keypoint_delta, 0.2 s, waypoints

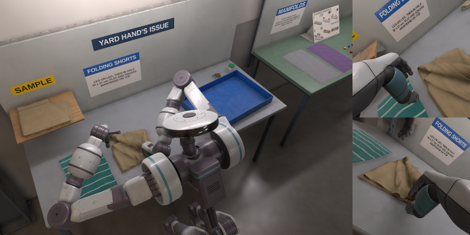R -155 1467 1014, -7 99 9, -58 -12 81, 29, tips 21 34 153, 30 83 155, 6 83 155. L -412 1352 1049, 0 100 1, 36 1 -93, 61, tips 21 -17 153, 30 -99 155, 6 -99 155. Base. Camera 2328, 2 73 68, 100 -2 0

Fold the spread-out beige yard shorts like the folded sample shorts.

R502501496506499492500500500t500500500i500500500m500500500 L500500500501500495498500504t500500500i500501500m500501500 B500500500
